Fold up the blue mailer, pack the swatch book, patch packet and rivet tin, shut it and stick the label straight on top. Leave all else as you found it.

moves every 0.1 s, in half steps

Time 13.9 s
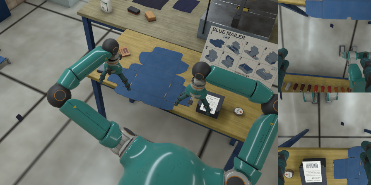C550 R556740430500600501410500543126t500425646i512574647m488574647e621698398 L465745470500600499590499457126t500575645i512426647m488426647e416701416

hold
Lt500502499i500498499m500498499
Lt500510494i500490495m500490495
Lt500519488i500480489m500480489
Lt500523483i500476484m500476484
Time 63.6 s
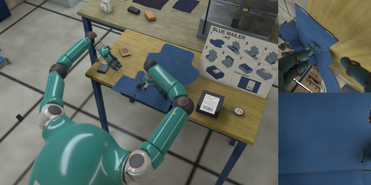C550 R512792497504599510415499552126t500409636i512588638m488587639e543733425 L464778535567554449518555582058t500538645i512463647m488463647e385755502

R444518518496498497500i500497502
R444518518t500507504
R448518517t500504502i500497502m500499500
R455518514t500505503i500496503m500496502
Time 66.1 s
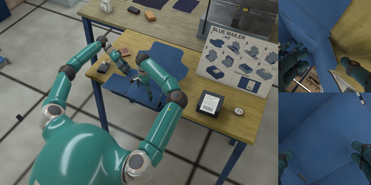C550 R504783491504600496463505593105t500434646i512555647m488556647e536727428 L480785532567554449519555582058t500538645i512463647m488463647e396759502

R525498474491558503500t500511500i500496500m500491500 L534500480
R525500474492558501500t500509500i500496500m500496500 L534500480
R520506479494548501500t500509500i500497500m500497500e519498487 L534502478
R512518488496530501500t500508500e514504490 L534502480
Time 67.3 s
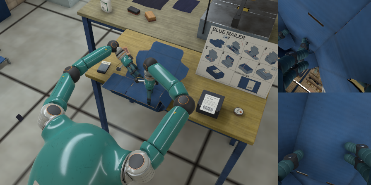C550 R509788485499600493509507599073t500453645i512543645m488543645e544729424 L496785521567554449519554582058t500538645i512463647m488463647e402760501

Ri500507502m500507502
Ri500507502m500508502
Ri500508502
Ri500508502m500509502 L503504507
Ri500509502
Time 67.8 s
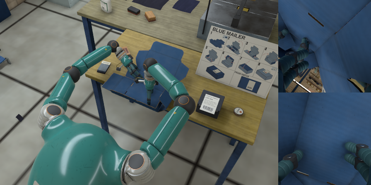C550 R509788485499600493509507599075t500452645i512544646m488544646e544729424 L496785521567554449519554582058t500538645i512463647m488463647e403760501

Rm500510502 L501504504
Ri500510501
Ri500510501m500511501
L502502502502500500500
Ri500511501m500512501 L498502498511500496500
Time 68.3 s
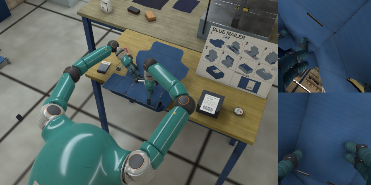C550 R509788485499600493509507599075t500452645i512544647m488544647e544729423 L496785521567554449519554582058t500538645i512463647m488463647e402760501

L495500493520500491500
Ri500512501m500513501 L490498488529502487500
Rm500513500 L489496482535502484500
Rm500513500 L489498482537502484500
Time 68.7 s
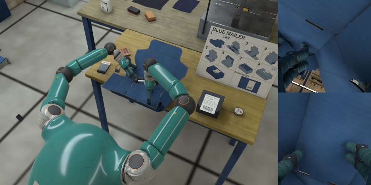C550 R509788485499600493509507599076t500452645i512545647m488545647e544729423 L495785519571557458523537590058t500538646i512463647m488463647e391761501

Ri500512500 L489500484537504484500
Ri500513500m500514500 L490504486539504485500
L490506486539504485500
L490510486537504484500
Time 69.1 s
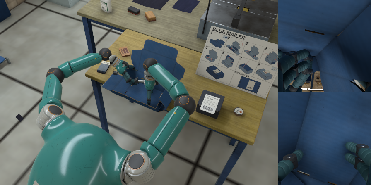C550 R509788484499600493509507599076t500452645i512545647m488545647e544729423 L492785514578558475529502596059t500539646i512463647m488463647e379761500

Ri500513500m500515500 L490516486537504484500
Rm500515499 L495520493533502488500t500498500
L498520498526502490500
Ri500514500m500515499 L500520502519500493500t500497500
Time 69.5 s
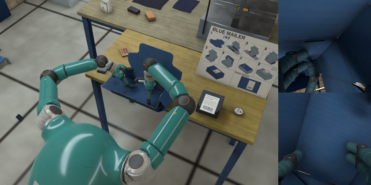C550 R509788484499600493509507599077t500452645i512546647m488547647e544729423 L491787512583554488530476592059t500540646i512463646m488463647e371762498

L501520504513500496500
Ri500514500 L501520506508500499500t500497500
Rm500509500
Rm500508500 Li500499502
